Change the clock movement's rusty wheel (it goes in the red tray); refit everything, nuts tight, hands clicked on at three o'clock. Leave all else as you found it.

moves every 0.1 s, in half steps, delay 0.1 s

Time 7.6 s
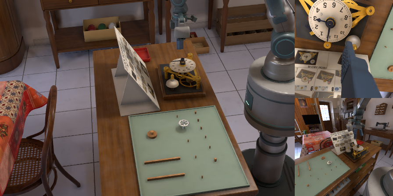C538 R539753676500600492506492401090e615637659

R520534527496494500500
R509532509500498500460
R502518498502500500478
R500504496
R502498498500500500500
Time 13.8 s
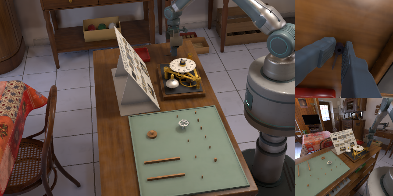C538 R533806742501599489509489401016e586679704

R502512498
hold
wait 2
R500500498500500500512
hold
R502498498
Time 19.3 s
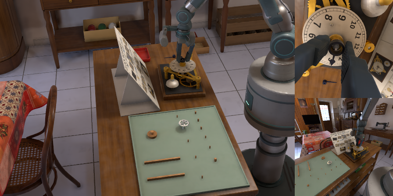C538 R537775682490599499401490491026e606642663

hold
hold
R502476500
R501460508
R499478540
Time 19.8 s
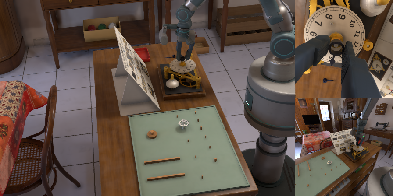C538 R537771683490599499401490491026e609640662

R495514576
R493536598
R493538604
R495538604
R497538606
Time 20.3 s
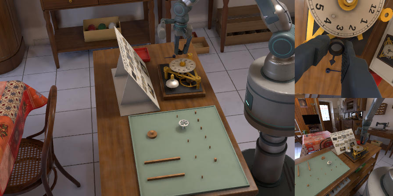C538 R535777704490599498401490491026e603646672

R501538604
R511538603
R528540597
R543544586
R539560560
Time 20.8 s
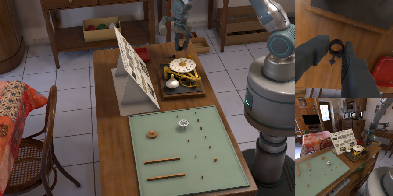C538 R539790734490599498401490491026e598658693

R523576532
R509572511
R504554500
R502538496
R502528496
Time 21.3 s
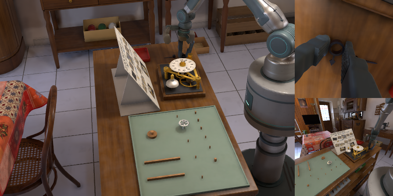C538 R542806739490599499401490491026e594667700

R502514498
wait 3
R502500498500500500511
hold
R502498498
hold
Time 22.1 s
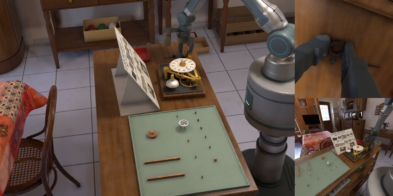C538 R542808738490599499401490491033e593669701

R502496498
R500482498
R496460498
R496430496
R499412494
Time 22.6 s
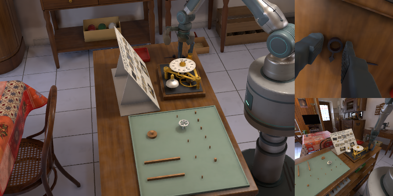C538 R541805738490599499401490491037e594667699

R500404476
R498406454500500500503
R494422427
R492438409500500498500
R493448401
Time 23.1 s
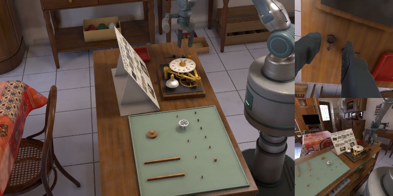C538 R540781727490599499401490491040e603650684

R493450399
R493450399
R491450399
R491450399498500498500
R492452401
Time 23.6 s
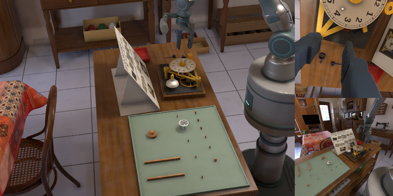C538 R538769703490600500401490491040e608642670

R494460409
R494474423
R496502453
R499524484
R502524498
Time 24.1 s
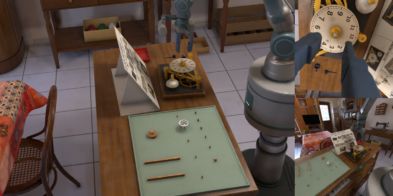C538 R536762682491600500401491491040e613638660

hold
hold
hold
R500518500
R500540500
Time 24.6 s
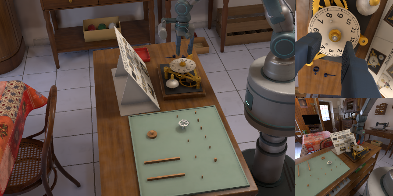C538 R536765682491600499401491491040e611639661

R500556500
R500556500
R502550498
R504540498
R506522499
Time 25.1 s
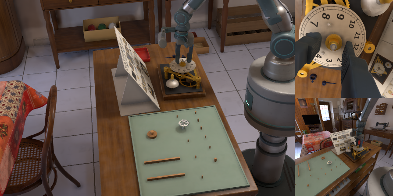C538 R536780682492600499401491491040e601645664

hold
R504498498
R504498498500500500460
hold
hold
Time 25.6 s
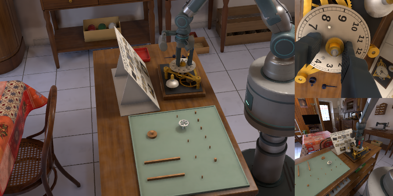C538 R536782682492600499401491491039e601645664

hold
hold
hold
R500476500
R500454498
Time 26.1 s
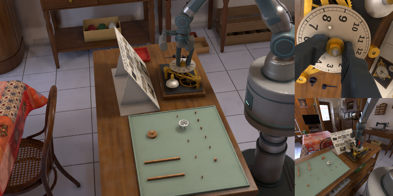C538 R536781682491600499401491491031e602645664

R502432498
R501428488
R490444455
R481466418500498500500
R475478395
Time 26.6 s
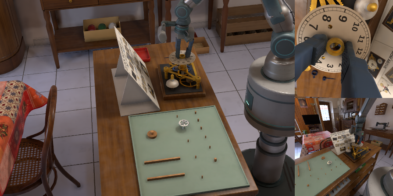C538 R534767674491600499401491491031e609639657

R474478391500498500500
R474478391500498500500
R476478391
R475480391498498500500
R475480393
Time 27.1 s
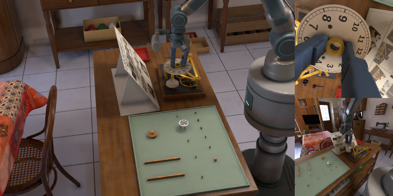C538 R527762645492600500401492489031e608639646

R471480394498496502500
R467478396
R455478400
R445484409498498500500
R437506420
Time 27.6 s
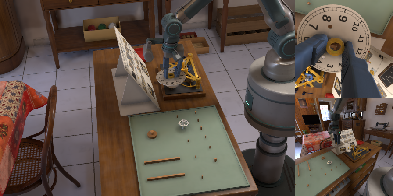C538 R516757618492600500401492487031e601644636

R442532434
R463568461
R488594484
R500600500
R503590504
